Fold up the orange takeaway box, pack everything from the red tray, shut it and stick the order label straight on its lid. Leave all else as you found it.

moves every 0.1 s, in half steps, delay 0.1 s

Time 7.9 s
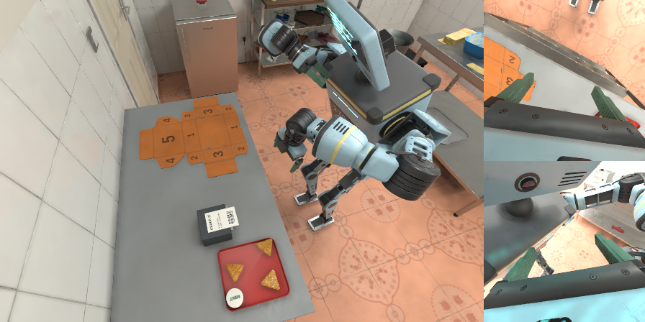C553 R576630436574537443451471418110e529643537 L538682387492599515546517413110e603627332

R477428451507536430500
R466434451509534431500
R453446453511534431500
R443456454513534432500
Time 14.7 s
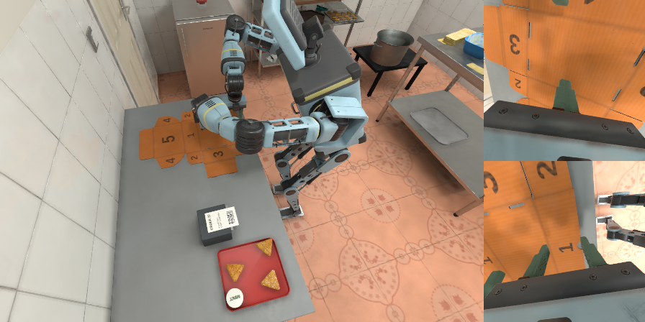C553 R488719479494600499597507525060e490639554 L452716462492594533522534409000e505650387

hold
hold
hold
L498498499
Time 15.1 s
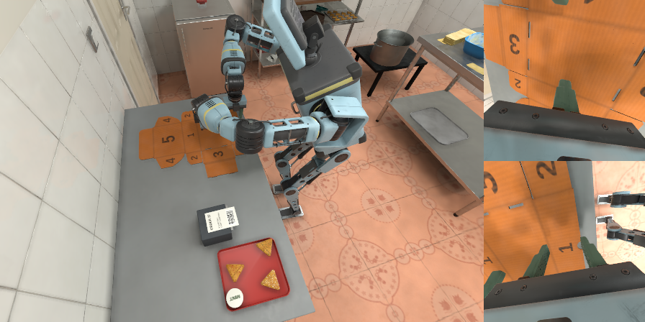C553 R488720479494600498597507524060e490639554 L451716462492594533523534409000e505650387

hold
hold
hold
R508524507499500502500 L501536498500498500500
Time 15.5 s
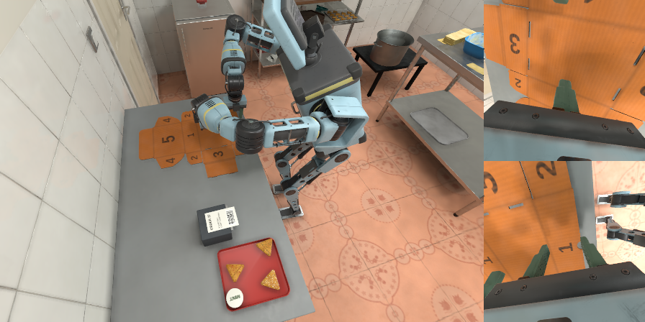C553 R488719479494600498597507524060e490639554 L451716462492594533523534409000e505650387

R515548511500498504500 L500568496
R511550509 L502566497e497530501
R503534502 L498538499e499514502
R502518501 L500518500
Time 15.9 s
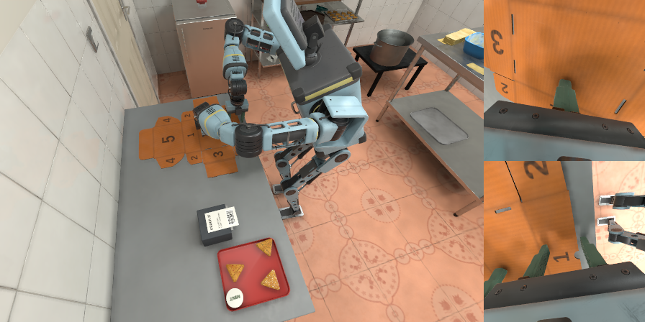C553 R490728481492600498596509525060e489643554 L451727461491594533523534409000e504656387

hold
R500506500
hold
R498506499
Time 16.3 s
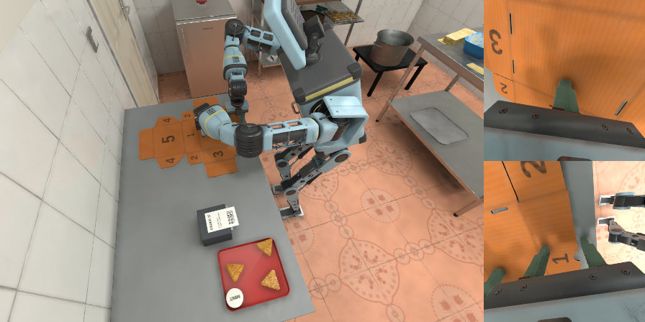C553 R490728481492600498596508525059e489644554 L451727461491594533523534409000e504656387

R486504497 L502516501
R473504494 L505518503
R473500494
R483496497 L506518501
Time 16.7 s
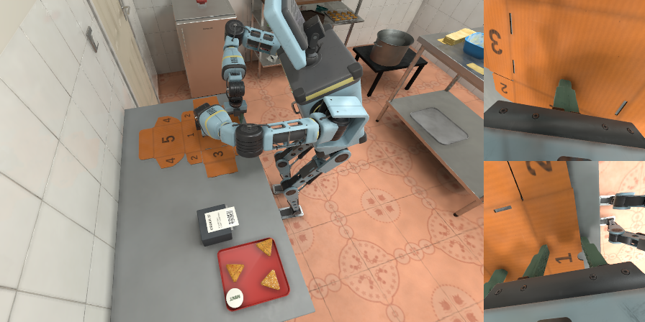C553 R488729480493600499596507525062e489645553 L451728461490594533523534409000e504656387

R486492497
R486484497497502505500
R484466496496502511500
R479450493495500518500e511460504
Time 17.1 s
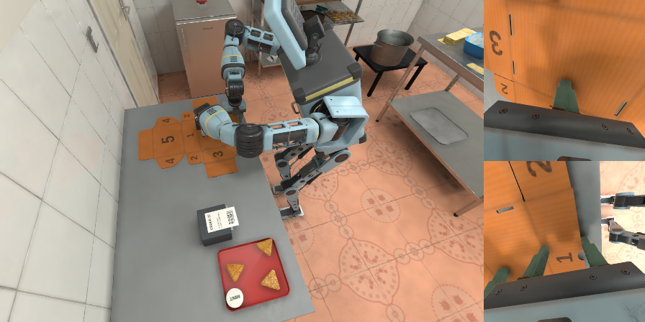C553 R487727480492600498597508525062e489644554 L451727461490594533523534409000e504656387

R471442491494500519500
R468450491494500519500
R496488500496500516500
R526524507498500512500
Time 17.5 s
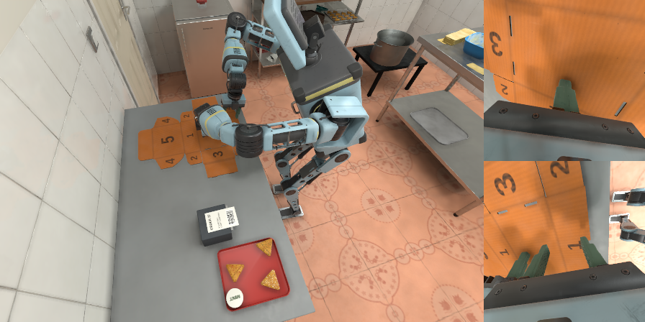C553 R483717479479598494595521525060e491637555 L451728461490594533523534409000e504656387

R532546509498500508500
R524548506498500508500
R502530501498500508500
R481502496498500508500
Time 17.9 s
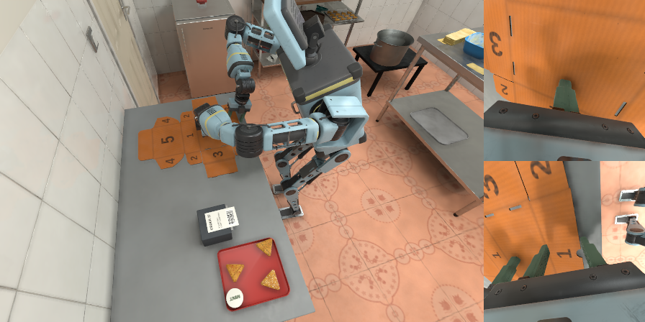C553 R489725480473596493593528524060e490641554 L451728461490594533523534409000e504656387

R475474495
R473452494e511466504
R464444491
R451448486
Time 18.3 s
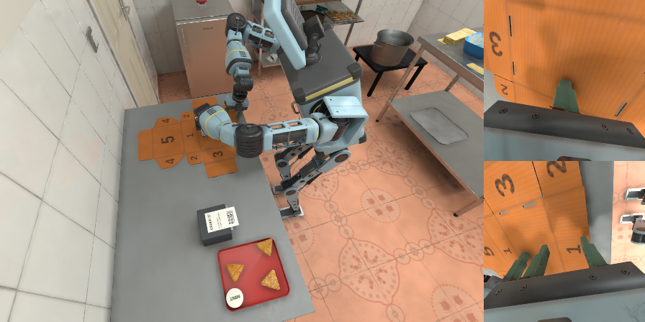C553 R483719479470595492592531524060e491638555 L451728461490594533523534409000e504656387

R437468485
R434488483499500497480
R462510490503500486500
R498524499507500472466
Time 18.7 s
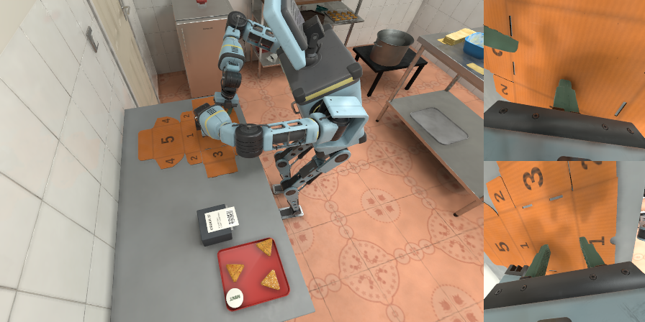C553 R470713476472596492593529524049e491636554 L451728461490594533523534409000e504656387

R517526503508500465500e491520483
R519520504508500470485
R516512504505500480500
R511506504502500488488
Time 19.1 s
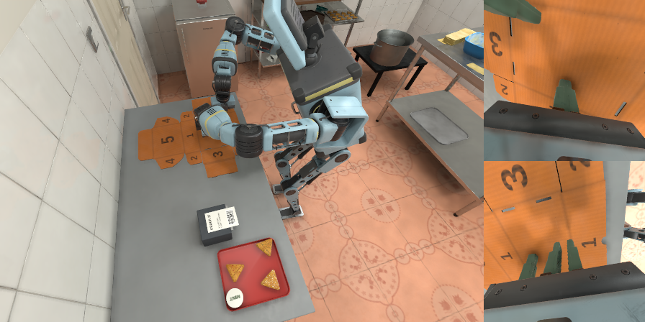C553 R474718476494600498597506525012e489640551 L451728461490594533523534409000e504656386

R509502505501500494500
R510502503
hold
R500502500
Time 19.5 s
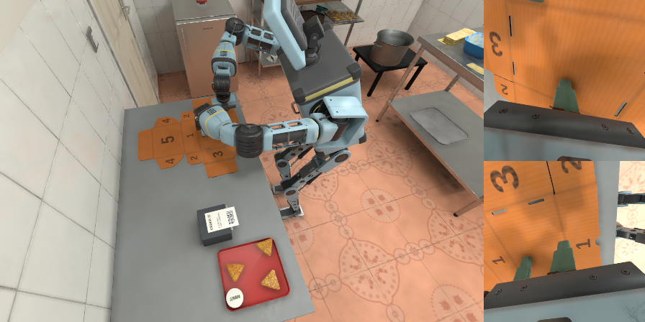C553 R476718477498600499597502525000e489642551 L451728461490594533523534409000e504656386

R497508501
R497512501
R500510500
R500504500
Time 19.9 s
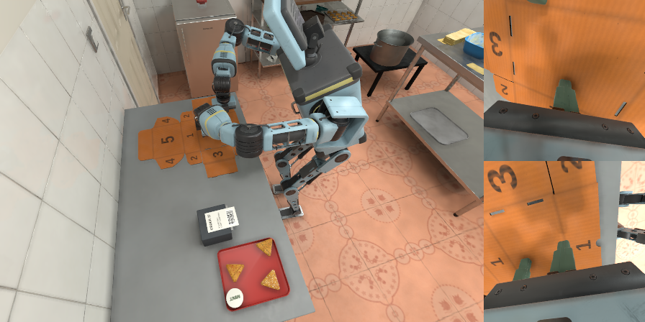C553 R476720477498600499597502525000e489642551 L451728461490594533523534409000e504656386

hold
hold
R498454499
R504414500e516450512
R534430510500500504500
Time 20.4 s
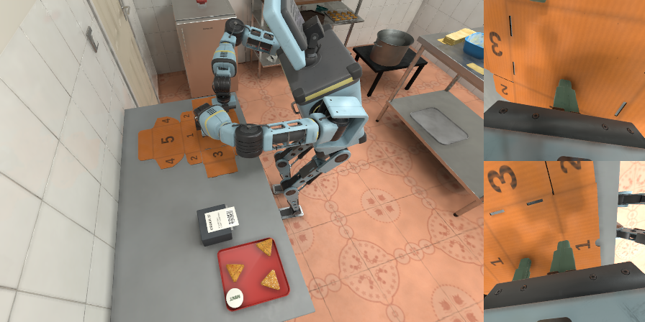C553 R476717477498600499597502525000e489641552 L451728461490594533523534409000e504656386

R561478518500500509540
R563534519500500509540
R549568514499500506540
R527554508499500502540
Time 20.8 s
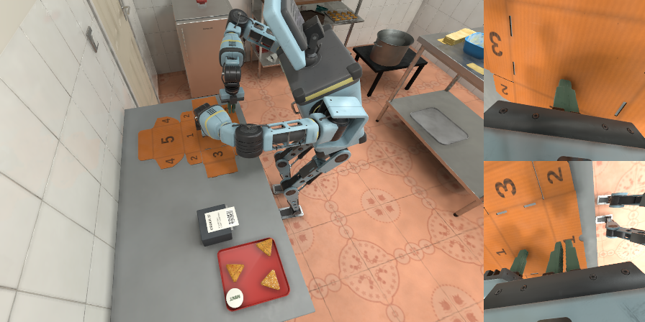C553 R486710480493600498597507525014e492635556 L451728461490594533523534409000e504656386

R508518502499500502531
R500502500
hold
hold
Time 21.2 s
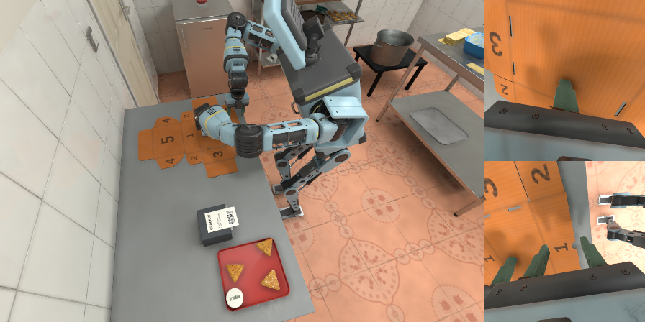C553 R490717481491600498596509525060e491637556 L451728461490594533523534409000e504656386

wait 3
R497502501
R496502500
hold
hold
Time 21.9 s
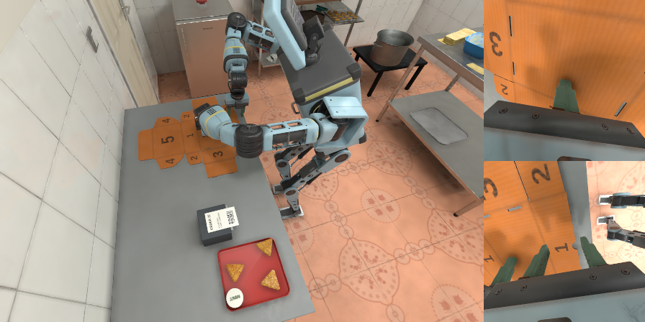C553 R490717481491600498596509525060e491638556 L451728461490594533523534409000e504656386

R500500500
R500506500
R495532502e495512493
R492560502501498498500e489530491
R495558502e489530491
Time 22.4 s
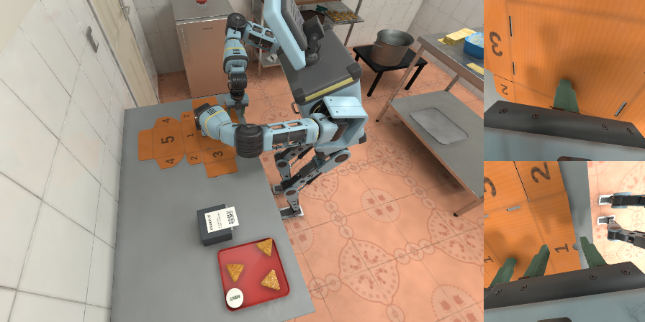C553 R489720481491600498596509525060e490639555 L451728461490594533523534409000e504656386

R496540500e492520493
R484518496e497510494
R473506494e497506496
R475502495499500502500 L505518503
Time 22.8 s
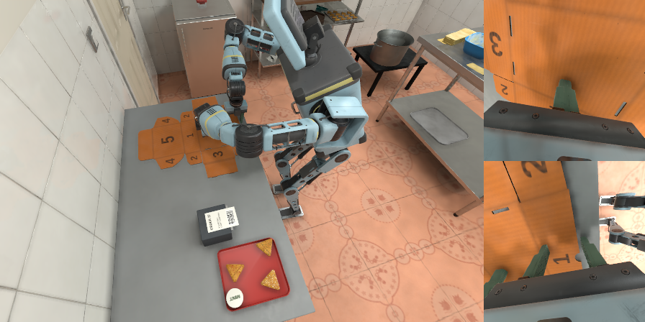C553 R488728481492600498596508526060e489643553 L451728461490594533523534409000e504656386

R484498496
R484492496
R484484496497500505500
R482466495496500511500
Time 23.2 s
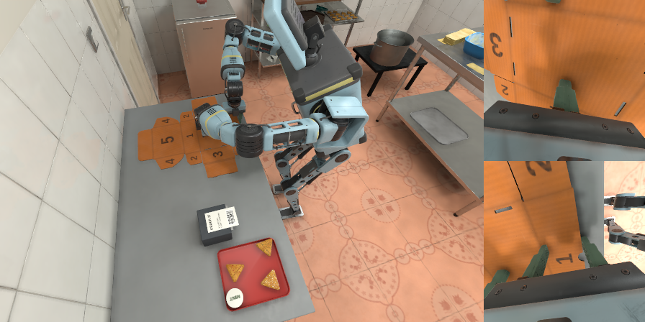C553 R486728480493600499596507526062e489644553 L451727461490594533523534409000e504656386

R478450494495500518500
R471444491494500519500
R469452490494500519500
R490484497495500518500e507480504
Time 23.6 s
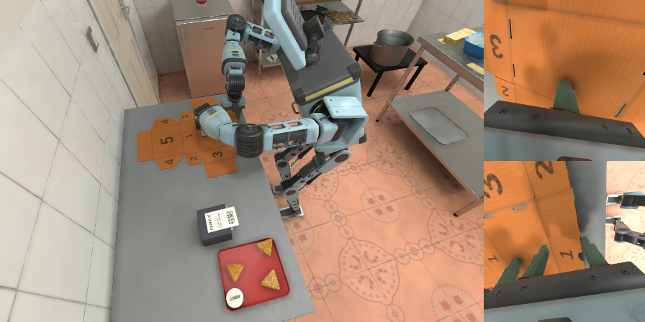C553 R484720480485599496595516526062e490639555 L451728461490594533523534409000e504656386

R516522504494502515500e502496497
R527546506496502511500e493518496
R522548506498500508500e491522492
R502530501498500508500
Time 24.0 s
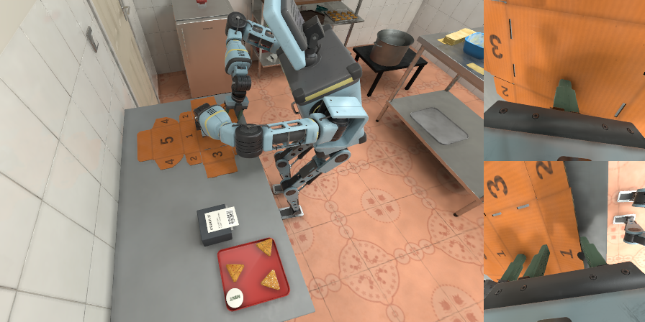C553 R486722480475597493593526525060e491638555 L451728461490594533523534409000e504656386

R484504496498500508500
R477474496
R473452494
R459444491
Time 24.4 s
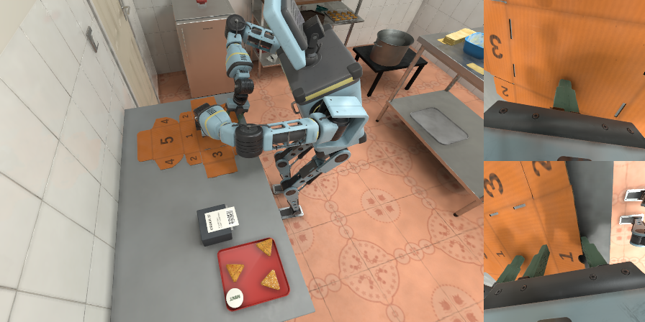C553 R485723480471595492592530525061e490639554 L451728461490594533523534409000e504656387

R446448486
R430464482
R426486481500500500479e496502486
R456510489502500488500e493512484
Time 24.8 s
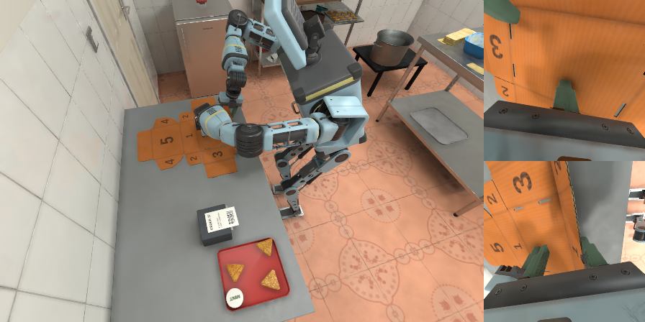C553 R475713477471595492592530525061e492635555 L451728461489594533523534409000e504656387

R491524500506500473466e490522485
R510528503509500468500e489526487
R514522503508500470485e492520486
R514516503506500478500e494514490
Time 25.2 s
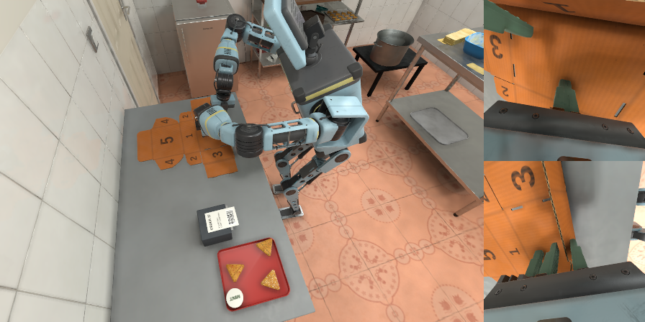C553 R471716476487599497596514526022e490638551 L451728461490594533523534409000e504656387

R510510503502500488487e497512498
R507504504
R503504502
R501504503500500500500
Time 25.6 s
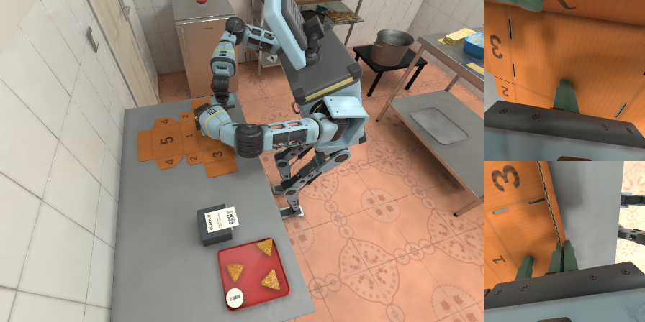C553 R475718477498600499596502527003e489641550 L451728461490594533523534409000e504656387

R499506502
R499510502
R499516502
hold
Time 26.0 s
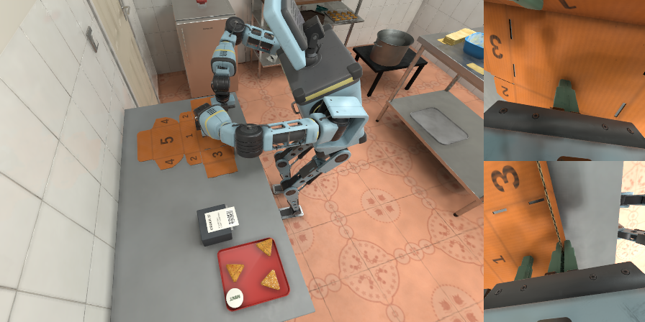C553 R475718477498600499596502527003e489641551 L451728461490594533523534409000e504656387

R499518502
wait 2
L512472486498500495500
L519428467494498494500e516448472
L524406440489498496500e525432459
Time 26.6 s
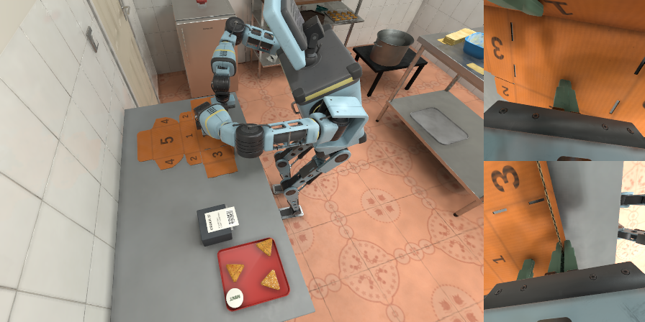C553 R475718477498600499596502526003e489641551 L453723459491594532524533409000e505655385

L539416421484496496500e536432444
L565442424480496498500e544436442
L592464437478498499500e544442449
L609476444475500500500e547442457
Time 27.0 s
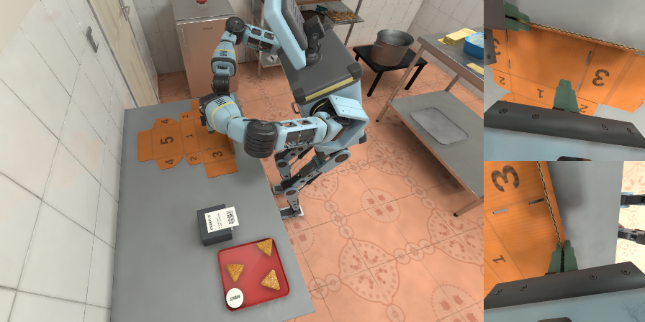C553 R475718477498600499596502527003e489641551 L465707444492598520527521406000e512640374

L612482448475500500500
L611498452475498500500
L599512459478498499500
L560546474e506500494
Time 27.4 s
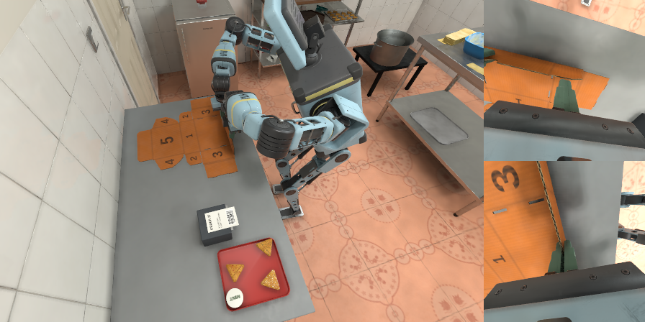C553 R475718477498600499596503527003e489641551 L489705434491600502527504404000e522630366

L514574487e486526501
L467562489504500497500e484538496
L434532486511500497500e493534487
L419510498517500498500
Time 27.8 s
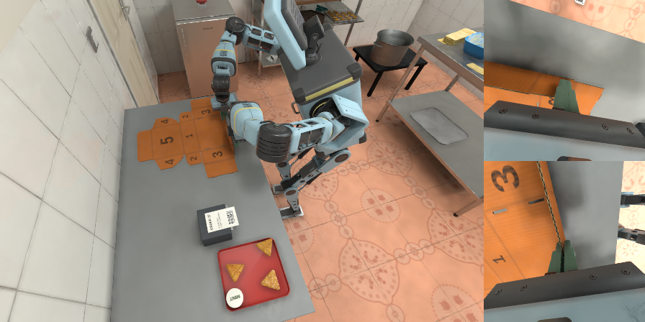C553 R475718477498600499596502527003e489641551 L489716430492600501528503404000e521633364

L420504517522502498500
L428502542523502499500
L444500563524502498500
L471500580524502498500e471524532
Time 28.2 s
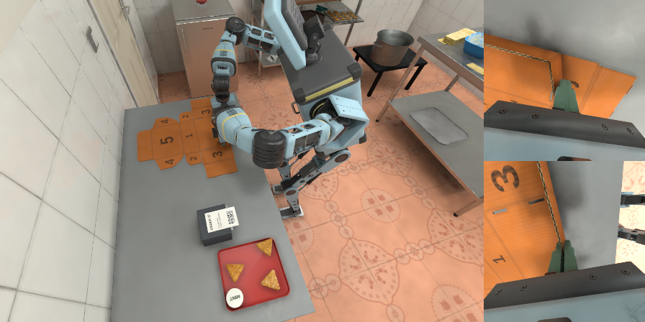C553 R475718477498600499596502526003e489641551 L473717436494598517527518405000e518640365

L497502583522502498500e476514530
L522502576515502497500e483506527
L537504560509502496500
L527500534
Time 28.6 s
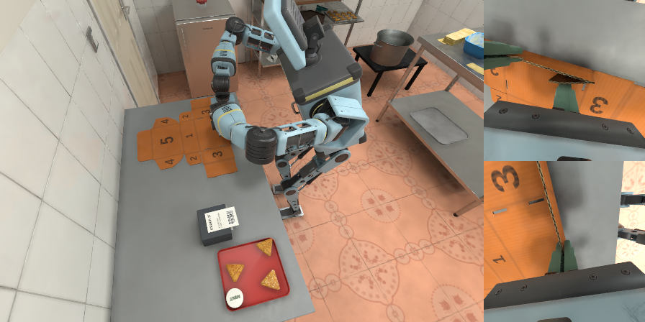C553 R475718477498600499596503526003e489641551 L474717452496595530526530408000e513644371

L509496509
R497518501501502498500 L497460501
L484422488500500500540
L454430458493498501540e513470493
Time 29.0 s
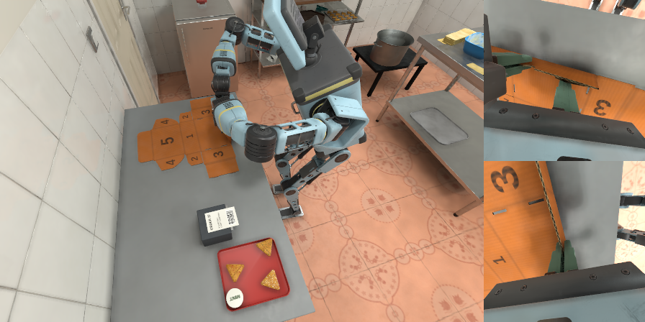C553 R475718477498600499596502527003e489641551 L476711454496595531526530408000e513643372

L426466431484498500540e505480503
L412500416479498500540
L411522413482498499527
L414540413485500498500
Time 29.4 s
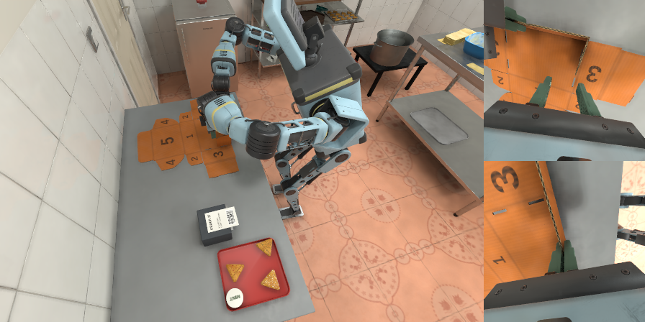C553 R475718477498600499596502527003e489641551 L461705440496598520527520406055e514639372

L420554414485500498500
L424562419485500498500e481538522
L432562425489500499500e479538525
L457540453494500499500
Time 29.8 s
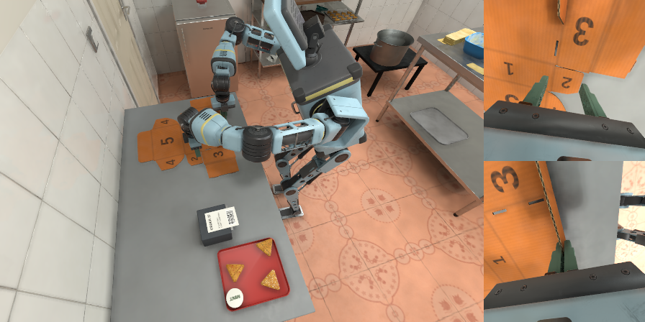C553 R475718477498600499596502527003e489641551 L444716422497599510527510404060e510647375

L485520482
hold
L497502501
L497508501
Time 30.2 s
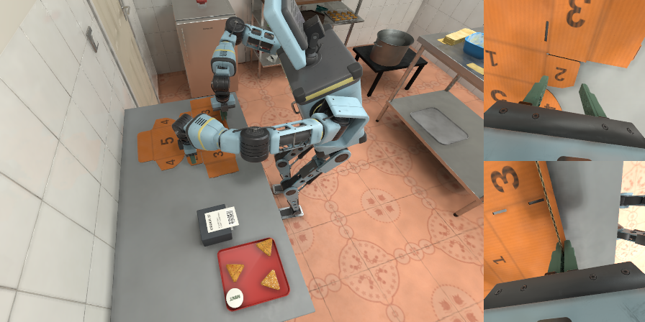C553 R475718477498600499596502527003e489641551 L441719418498600508527509404060e508650378

L502528501500498500500
L504548500500496500500
L504546497
L500534500
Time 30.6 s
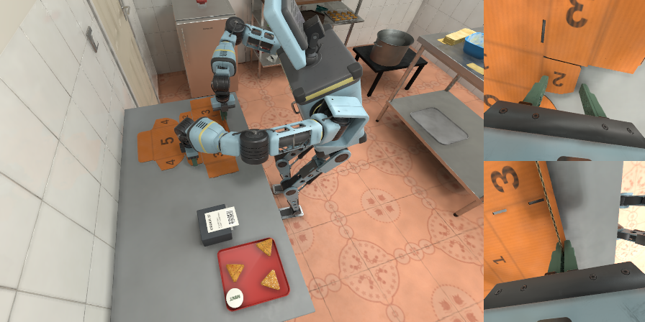C553 R475718477498600499596502527003e489641551 L442726418497600508529509405060e508653377

L493518512
L491508525
L491506525
L495502513
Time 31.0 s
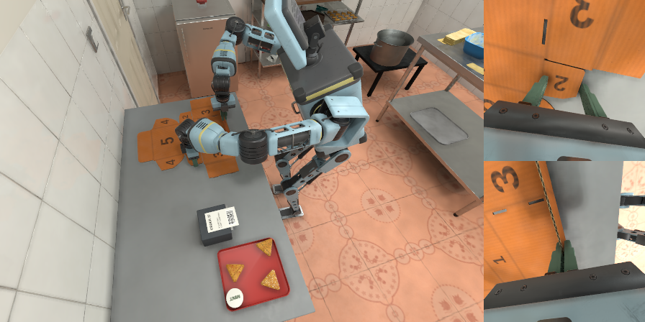C553 R475718477498600499596502527003e489641551 L441728420498600507529507405062e507655379

L495498509
L497490510e499490502
L498472512510500503500e506482490
L496456519516500504500e511484481
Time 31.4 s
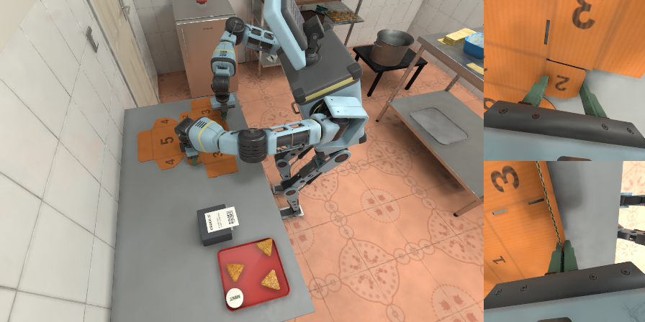C553 R475718477498600499596502527003e489641551 L441726420497600507529508405062e507654380

L494452524519500504500e508486486
L494460527519502504500
L501490507517500503500
L506520485516500504500
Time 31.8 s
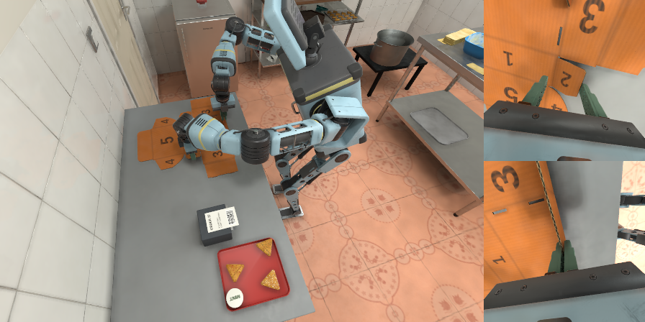C553 R475718477498600499596502526003e489641551 L440717423494598519528520406061e509651376

L509544475512500502500
L506546478509500500500
L499528497508500502500
L492504514508500502500
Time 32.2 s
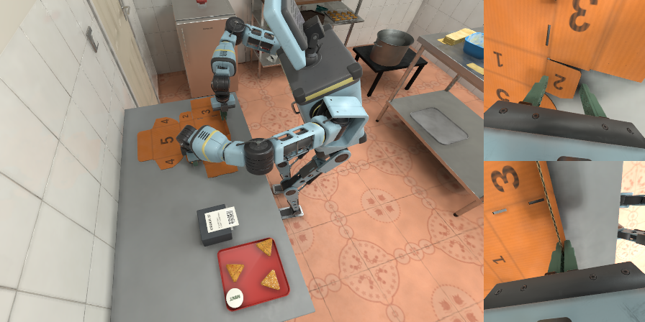C553 R475718477498600499596502526003e489641551 L442725418492596526528527408060e512656369

L490474522506500501500
L491456525e495476513
L486446541e486468529
L483454559
